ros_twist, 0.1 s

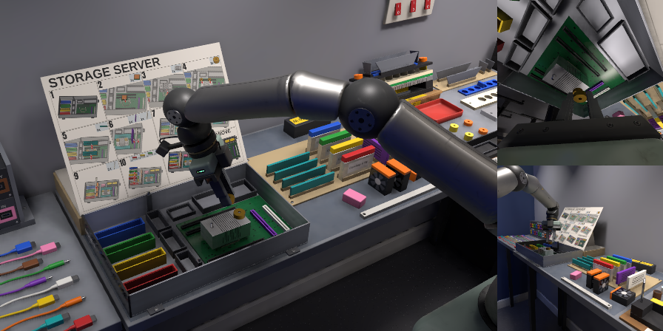R 561 313 98, -27 -31 -91, 76 -65 0, 24. Camera -227 790 825, 68 -46 -57, -53 -85 4

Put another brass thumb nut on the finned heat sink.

twist: {linear: {x: -0.052, y: 0.113, z: -0.002}, angular: {x: -0.01, y: 0.00, z: 1.33}}
gripper: {position: 0.000}
